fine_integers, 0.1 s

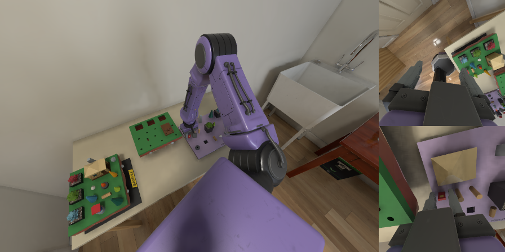R 410 -363 37, 0 0 -100, -29 -96 0, 32. L 400 390 342, 0 0 -100, 50 -87 0, 94. Base. Head -45 53. Camera 102 -53 718, 42 -43 -80, -71 -70 0
40955,-36344,3668,-31052,4591,-16,3209,39998,38959,34166,-30341,-8076,-27,9400,0,0,0,-7925,9243

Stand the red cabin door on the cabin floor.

40985,-36338,3645,-31052,4590,-17,8,40023,38956,34153,-30339,-8074,-22,9400,-1,0,-3,-7916,9243
